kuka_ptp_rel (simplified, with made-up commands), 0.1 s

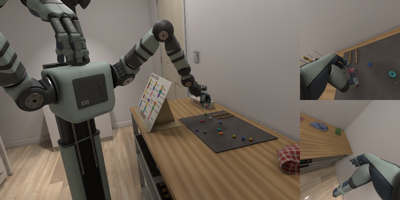R joints 158 27 53 78 75 -32 -44, 517 -222 467, 0 0 -100, 100 0 0, 81, tips 13 -10 103, 18 89 104, 3 90 105, -11 90 102. L joints 133 11 -47 122 -3 17 62, 351 548 106, 23 0 -97, 1 -100 0, 5, tips 14 -26 90, 16 -49 92, 5 -38 54, -8 -35 49. Torso joints 730. Base. Camera 886 -377 482, -70 65 -28, 70 71 -9

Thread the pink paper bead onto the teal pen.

L: PTP_REL {A1 2.17, A2 3.18, A3 -4.07, A4 -1.31, A5 -3.24, A6 -0.41, A7 -6.03}
L: GRIP(0.0)
